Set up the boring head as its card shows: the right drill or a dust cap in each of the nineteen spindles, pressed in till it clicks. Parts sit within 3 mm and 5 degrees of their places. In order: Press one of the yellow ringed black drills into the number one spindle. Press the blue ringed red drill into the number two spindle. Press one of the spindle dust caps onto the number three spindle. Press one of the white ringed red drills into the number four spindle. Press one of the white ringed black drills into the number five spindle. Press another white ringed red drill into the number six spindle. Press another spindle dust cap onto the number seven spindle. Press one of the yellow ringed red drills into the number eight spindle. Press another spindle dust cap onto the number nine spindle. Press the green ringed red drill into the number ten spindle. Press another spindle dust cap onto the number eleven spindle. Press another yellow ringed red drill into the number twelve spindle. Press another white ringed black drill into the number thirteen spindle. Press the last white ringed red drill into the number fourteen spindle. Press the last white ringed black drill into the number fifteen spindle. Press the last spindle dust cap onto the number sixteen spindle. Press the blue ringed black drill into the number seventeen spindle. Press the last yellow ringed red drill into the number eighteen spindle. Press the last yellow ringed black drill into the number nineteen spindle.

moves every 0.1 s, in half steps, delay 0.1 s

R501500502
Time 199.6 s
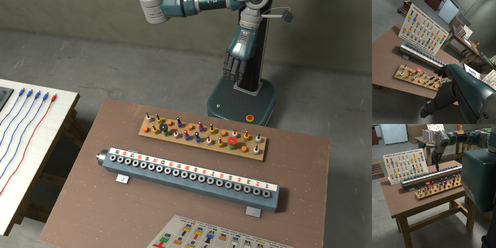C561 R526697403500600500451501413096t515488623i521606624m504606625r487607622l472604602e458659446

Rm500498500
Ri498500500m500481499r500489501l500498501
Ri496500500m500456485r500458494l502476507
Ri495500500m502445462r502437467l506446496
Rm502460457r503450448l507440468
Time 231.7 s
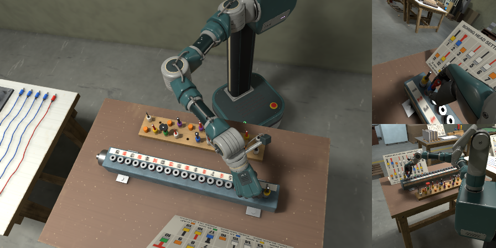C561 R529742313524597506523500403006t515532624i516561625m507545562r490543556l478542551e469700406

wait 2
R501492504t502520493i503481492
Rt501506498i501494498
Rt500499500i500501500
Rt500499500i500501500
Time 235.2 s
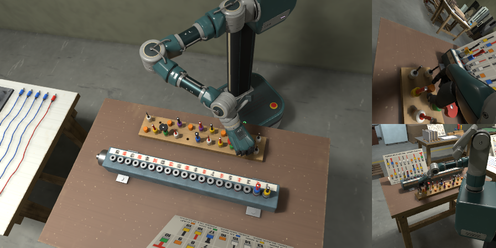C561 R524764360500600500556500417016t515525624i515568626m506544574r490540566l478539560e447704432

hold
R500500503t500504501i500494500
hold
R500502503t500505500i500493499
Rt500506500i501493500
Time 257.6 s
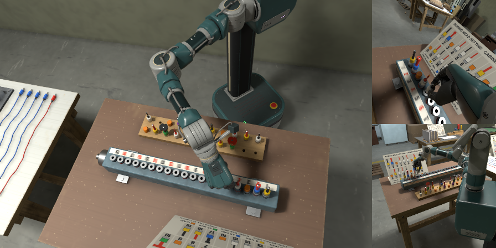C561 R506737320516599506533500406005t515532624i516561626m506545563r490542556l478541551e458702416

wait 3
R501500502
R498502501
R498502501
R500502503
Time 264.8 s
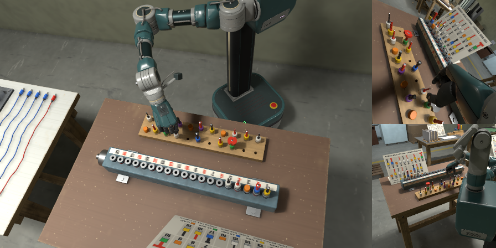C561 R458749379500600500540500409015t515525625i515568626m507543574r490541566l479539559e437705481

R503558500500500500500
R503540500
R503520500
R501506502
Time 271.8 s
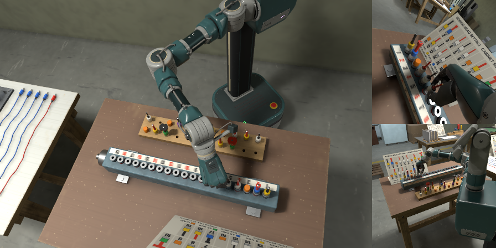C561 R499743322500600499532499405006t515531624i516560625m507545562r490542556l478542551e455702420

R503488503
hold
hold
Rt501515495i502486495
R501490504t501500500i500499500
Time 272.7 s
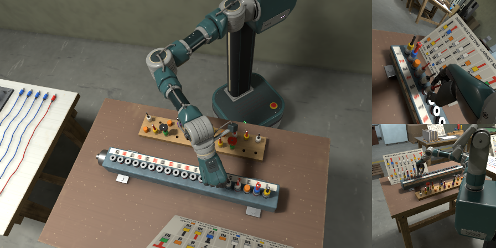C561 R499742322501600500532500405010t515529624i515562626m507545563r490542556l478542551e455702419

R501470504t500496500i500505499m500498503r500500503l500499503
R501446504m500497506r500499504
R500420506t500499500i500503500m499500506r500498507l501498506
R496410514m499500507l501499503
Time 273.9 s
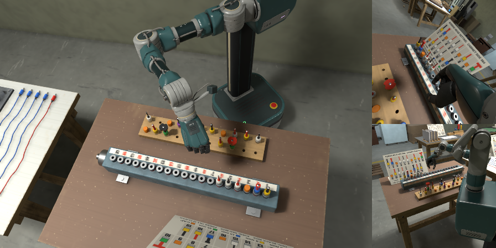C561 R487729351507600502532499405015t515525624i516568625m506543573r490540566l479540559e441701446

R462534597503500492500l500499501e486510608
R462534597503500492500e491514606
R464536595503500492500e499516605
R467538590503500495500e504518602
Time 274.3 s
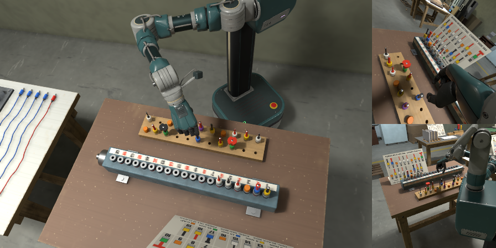C561 R477737374514599503532499405015t515525624i516568625m506543574r490540566l479539560e436704475

R474538571503498497500e507518578
R484536546
R494524521502500499500
R500508506
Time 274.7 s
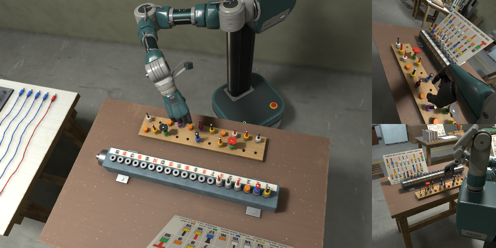C561 R472744387516599504533499406015t515525624i516568625m506543574r490540566l478539560e437707487

hold
hold
hold
hold
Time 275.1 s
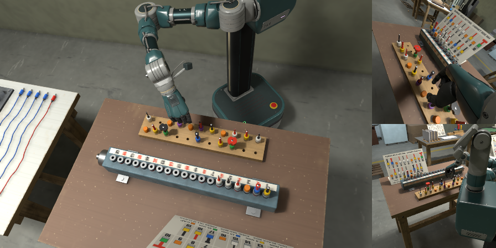C561 R472745388516599505532499405015t515525624i516568625m506543574r490540566l478539560e437707488

R502500499
hold
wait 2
R504520499
R504544499502500499500
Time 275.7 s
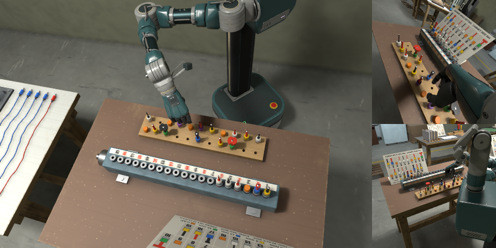C561 R472745388516599505532499405015t515525624i516568625m506543574r490540566l478539560e437707487

R504566499
R502574499
R503566500e502516496
R503546500
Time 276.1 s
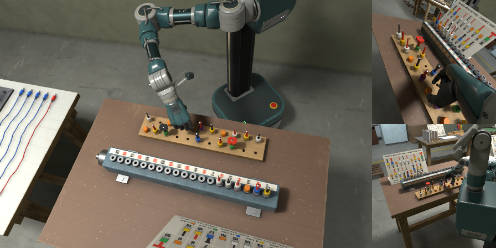C561 R472760387517598506532500405015t515525624i516568625m506543574r490540566l478539560e437708487

R501524502
R501508502
hold
hold
R501500502t500504500i500496500
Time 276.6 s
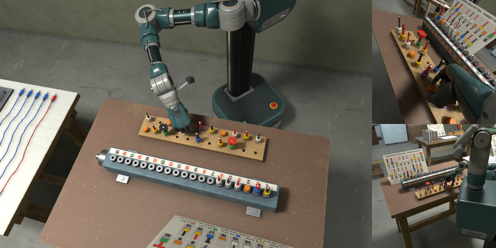C561 R472764387517598505532500405015t515525624i516568625m506543574r490540566l478539560e438709487

R501502502
Rt500504500i500495500
Rt500504500i500495500
R503500500i500495500
Rt500504499i500495498
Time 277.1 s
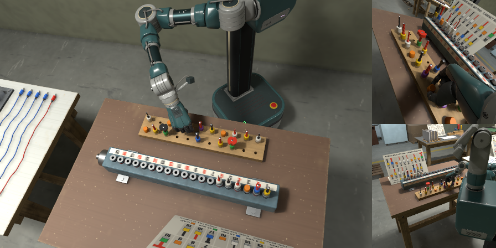C561 R472764387517598505532500405009t515530624i515563626m506543574r490540566l478539560e438709487

Rt501515495i502485494m500500497r500500498l501501498
Rt502525490i504476489r500500497
R503494500t503527489i505475489m500500497l501500497
R503484500i505474489m500500497r500500497l501500497
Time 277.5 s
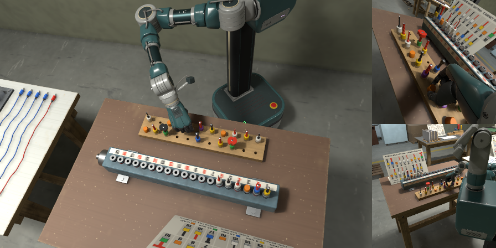C561 R472764388517598505532500405006t515531624i515561625m506544572r490540564l479539558e438709487

R503464500t502519494i504481493m500500497r500500497
R503444497t501510497i502488496m500500497l500500498
R507422486m500500497r500501497l500500498e495492483
R511410470t501511497m500500497l500500498e492490464
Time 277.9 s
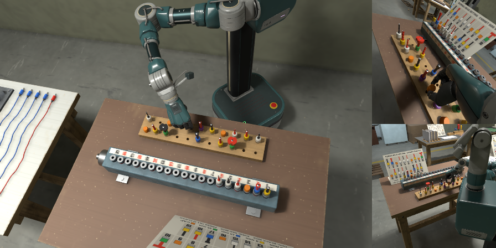C561 R472755387517598505532500405007t515531624i516561625m507544568r490540561l479539555e438708487

R518422442t501513496m500500497r500501497l500501498e490486431
R525442417t501512497m500500497l500501498e493484400
R531468404501500502500i502489497r500501498e497484391
R531482399m500501498l500501499e504488393
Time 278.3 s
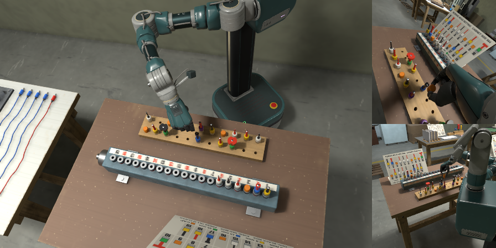C561 R476741373517598506533500405007t515530624i516561625m507544564r490541557l478540552e436705474

R532490397t502514496i502487496r500501499l500501499e513492390
R532490397t502516495i502484494r500501499l500501499
R531492399t502519494i503481493
R531492399498500501500t503521493i504479492
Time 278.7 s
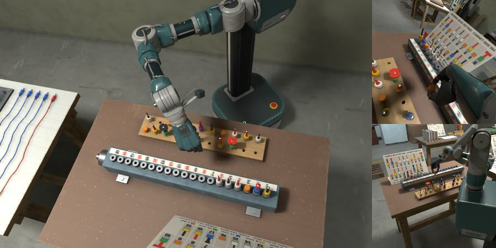C561 R483738351516598507533501405007t515531624i515561625m507545563r490542556l478542551e439703450

R531494399t503524491i504477490
R529498403t503526489i503474488
R522506422
R516512446
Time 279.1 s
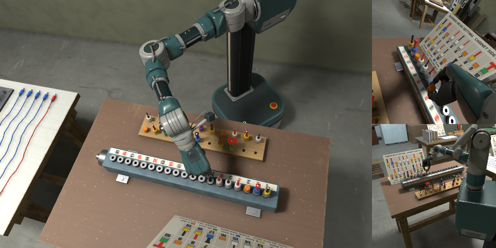C561 R490738330516598507533501406006t515532624i517561625m507545563r490543556l478542551e448701429

R506508473t504525490
R502502493t504522492i501477490
Rt504514496i499485494r499501499
Rt504510497i499488496
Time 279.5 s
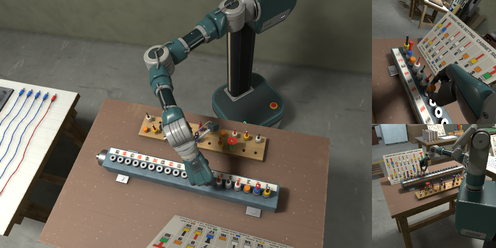C561 R491740324516599506533501405007t515531624i516561625m507545563r490543556l478542551e452702423

hold
Ri502489497
R500498506t501512497
hold
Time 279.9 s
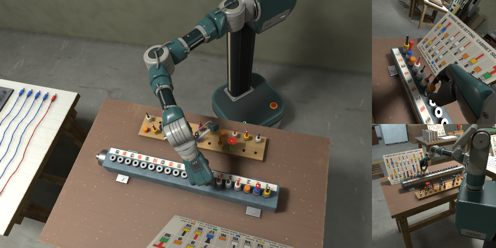C561 R491740324516599506533501405007t517531624i515562625m507545563r489543555l478542551e452702423

Rt500511497i502488496
hold
hold
R501498504496500501500
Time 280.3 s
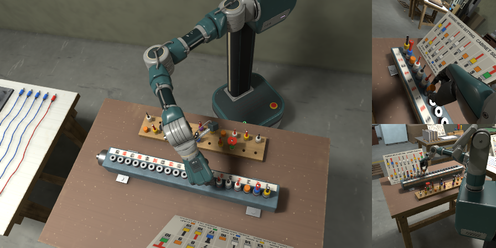C561 R491740324516599506533501405007t517531624i516562625m507545563r489543555l478542551e452702423

R498502504490500504500
R498506504490500504500
R500508503
R503510503
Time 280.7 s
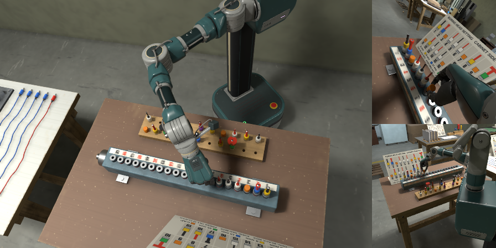C561 R491741324514599501533496406007t517531624i516562625m507545563r489543555l478542551e451702425

R501510504t499511497
R500510503
R500510503
R503510503
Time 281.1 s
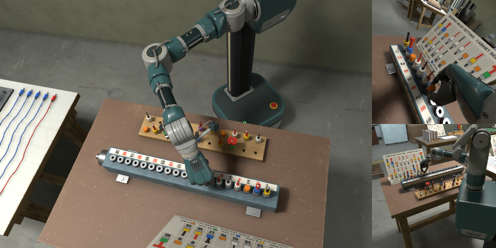C561 R491743324514599501533496406008t516531624i516562625m507545563r489543555l478542551e451702425

R503508503
R500508503
R500510503
R500516503t501514496i502485495
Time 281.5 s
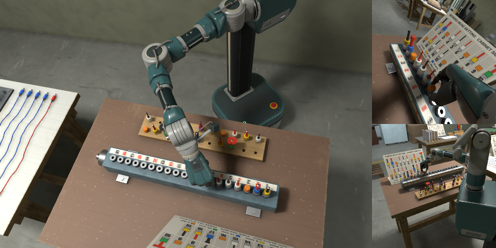C561 R491745324515599500533496406007t516531624i516561625m507545563r489543555l478542551e450702425

R500520503t501517495i502483494
R500522503t502520493i503480492
R500520503t502522492i504478491
R500522503t502525490i505476490
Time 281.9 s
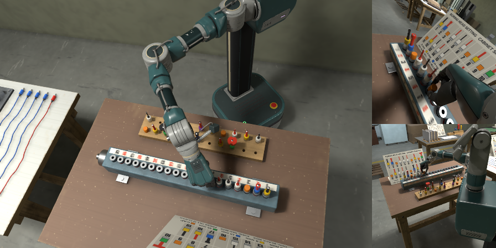C561 R491746324515599500533495406006t516531624i516560625m507545563r489543555l478542551e451702425

R498526501t501526490i504475489
R498530501
R502502499500500500500t502526490
R500500500501500502500
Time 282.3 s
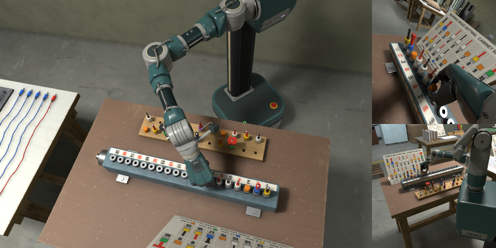C561 R491747325515599499532494406006t517532623i517560625m507545563r489543555l478542551e451702425

hold
hold
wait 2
R500498503
R498492504
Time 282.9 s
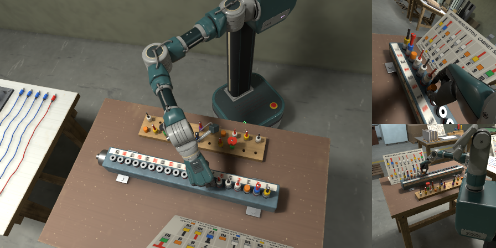C561 R491746324515599500532495406006t517531624i518560625m507545563r489543555l478542551e450702426

R500492503
R500492503500500500500
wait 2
Rt500514496i501487496
R500494503t500501500i500500501
Rt500499500i500501500
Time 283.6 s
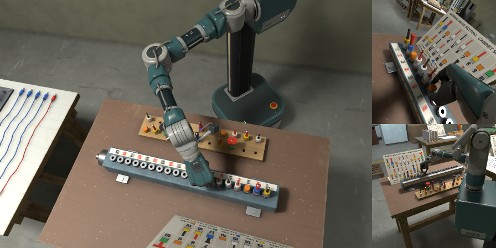C561 R491746324515599500532496406007t517531624i518560625m507545563r489543555l478542551e450702426

R501494504t500499499i500501499
R501494504t500498499i500501499
R501490504t500498500i500502500
R501468502t500497500i500503500
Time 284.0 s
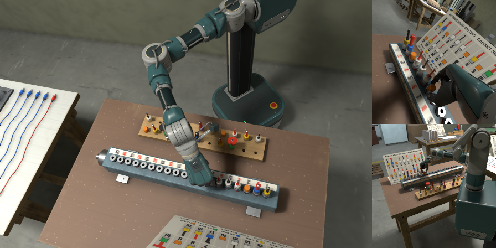C561 R491745324515599500532495406011t518529624i518563625m507545563r489543555l478542551e450702426

R502440506
R507420520m500499502r500499502l500499501
R513416539502500499500t499499500i499501500m500499506r500499504l500499504
R518452569503500497500t498500501i498501500r500498507l501497504
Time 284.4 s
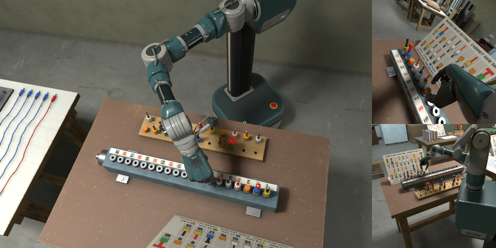C561 R491732327515599500532495406014t517526624i518566625m507544564r490543556l478541551e449701427

R526498594506500495500i498501500m500500506r500499505l501499505
R527530604508500493500i499501500m500500506r500500502
R527542604506498492500i499501500m500500502r500500502l500500503
R527550601506498492500m499500502r500500502e469504577
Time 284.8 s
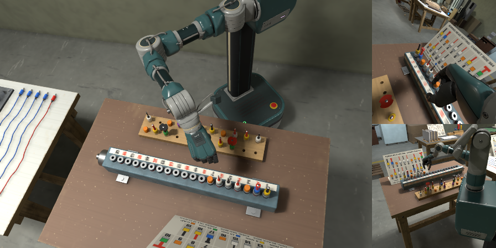C561 R495731343518598503532497405015t516526625i516567625m507543571r490541562l478539557e444701438

R528552595508500493500m499500502e477504574
R523550575506500495500m500500502r500500502l501500501e483502557
R515544553l501500501
R508528527l501500501
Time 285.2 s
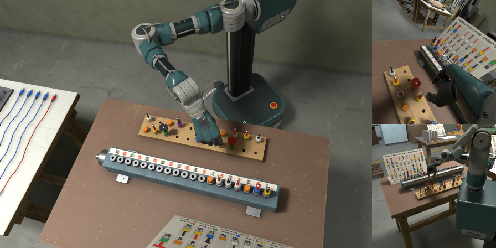C561 R501742364522597507532500405015t516526625i515568625m506543574r490541565l478539559e438701454

R504510510r500499501
hold
hold
hold
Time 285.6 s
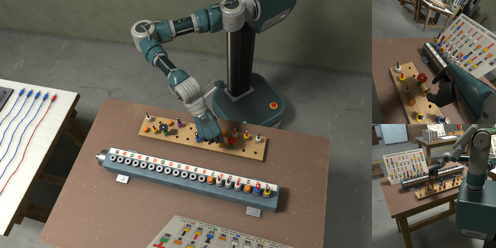C561 R501745366522597508532500405015t516526625i515568625m507543574r490540566l479539559e438701455

hold
R503500500
hold
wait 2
R504518502
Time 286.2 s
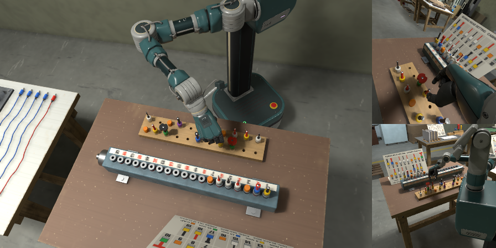C561 R501745366522597508533500405015t516526625i515568625m507543574r490540566l479539559e438701455

R504538502499500498500
R504556502
R501564502
R501558502
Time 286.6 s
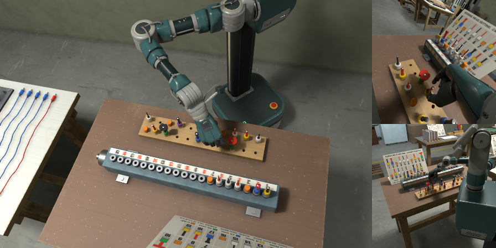C561 R502754366523597508533500405015t516526625i515568625m507543574r490540566l479539559e438700455

R501540502500500500500
R501520502
hold
hold
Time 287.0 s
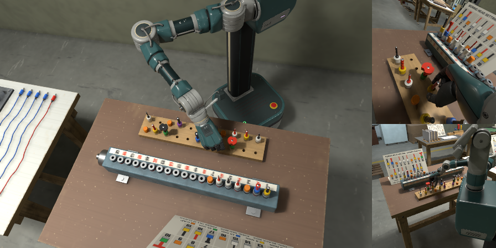C561 R502762366523597508533500405015t516526625i515568625m507543574r490540566l479539559e438700454

hold
R501500502t499506500i500496500
hold
R501502502t500506500i500495500
Ri500495500
Rt500500499i500495500
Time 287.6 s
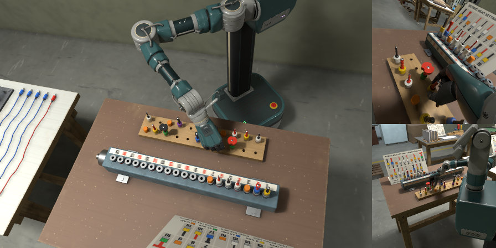C561 R502762366523597508533500405008t515531625i515564625m507543574r490540566l479539559e438700453

R503500503t501507498i501495498
Rt502518494i503485494m500500498r500500498l500500498
Rt503528490i504477490m500500497r500500497
R501494502t503528488i504474489m500500497l501500497
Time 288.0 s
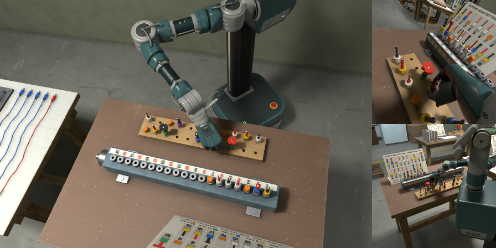C561 R502762366523597508532500405005t515533624i515562625m507544572r490540564l479539558e438700453

R501484502m500500497r500500497
R501464502t503527489m500500497r500500497l501501497e498508507
R502444499t506525490m500500497
R493426482t509523491i498473488m500500497r500500497l500500498
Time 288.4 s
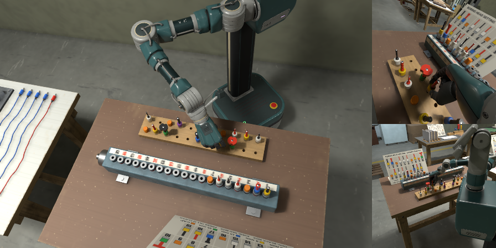C561 R501756366523597508532500405001t510536623i523561625m507544568r490540561l479540555e438701455

R481418463t512524490m500500497l500500498
R471430440m500500497r500501497l500500498
R464446422i504474489m500500497l500501498
R459462414
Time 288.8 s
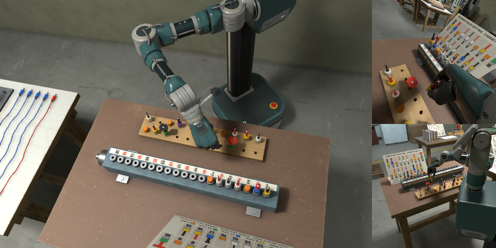C561 R496741354523597508533500405004t518534624i515562625m507544564r490541558l479540552e440701447

R458472412t502526489m500501498r500501499l500501499
R458478412
R458480415
R465492430t499525489r500501499l500501499
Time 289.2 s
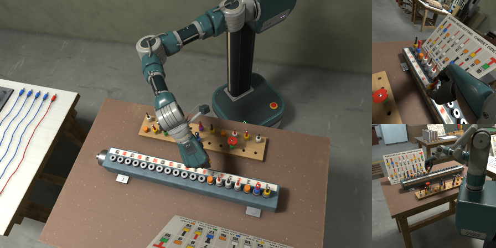C561 R488737336523597508533500406004t520534624i515562625m507545563r490542557l478541551e445701435

R475502450
R486504478
R496500495t498525489i505474488
hold
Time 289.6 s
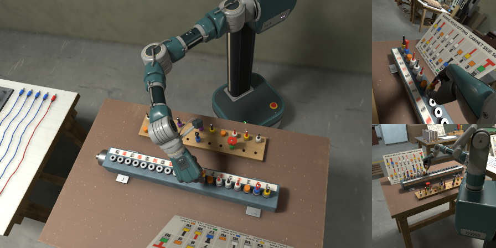C561 R483737327523597508533500406004t520534624i515562625m507545563r490542556l478542551e450701426

hold
R498500504495500504500
R497502505491500505500
R498502507491500505500
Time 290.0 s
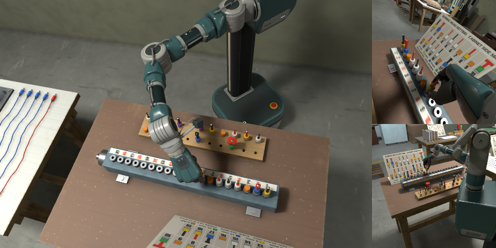C561 R483737327522597506533498406005t518534624i516562625m507545563r490542556l478542551e450701426

R500502506491500505500
hold
Rt499525489
R503498503
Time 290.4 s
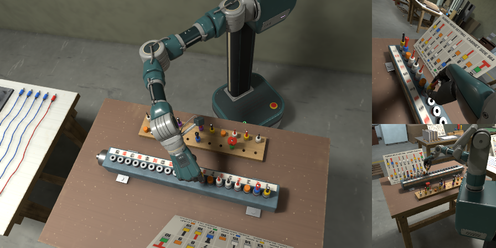C561 R482738327519598501533495406005t518534624i516562625m507545563r490542556l478542551e448701429

hold
hold
hold
R501496504
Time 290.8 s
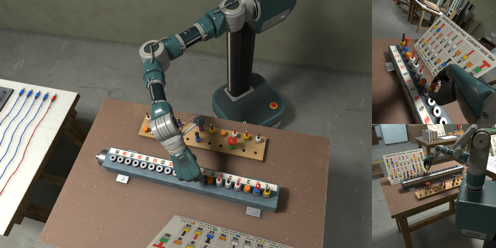C561 R482738327519598501533495406005t513534624i517562625m507545563r490542556l478542551e448701429

Rt506526490
hold
hold
R501498502502500499500
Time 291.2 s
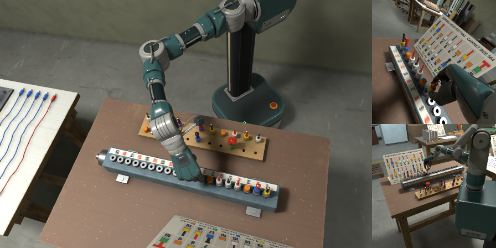C561 R482738327519598501533495406005t512533624i517562625m507545563r490542556l478542551e448701429

R504498502506500498500
R505498503509500498500t507527490
R504498502510500499500
R503500503509500498500
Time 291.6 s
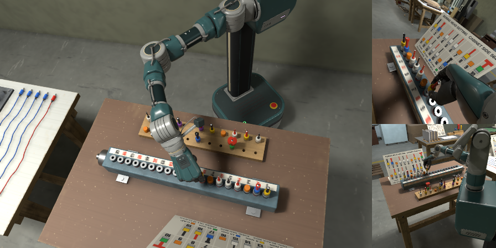C561 R483738327520598506533499406005t513533624i517562625m507545563r490542556l478542551e449701428

R503506503
R500510503t507527489
R500510503
R501514502
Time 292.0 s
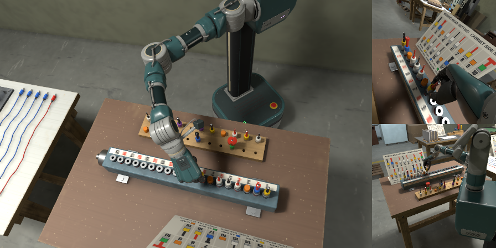C561 R483739327522597508533501406005t514533624i517561625m507545563r490542556l478542551e450702426

R503518503
R503522503
R500528503
R500532503
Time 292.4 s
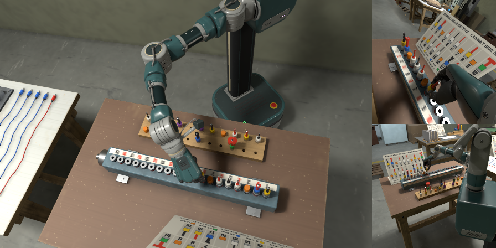C561 R483739327522597507533500405005t514533624i517561624m507545563r490542556l478542551e450702426

R501500502501500502500t504527489i503476490
hold
hold
hold
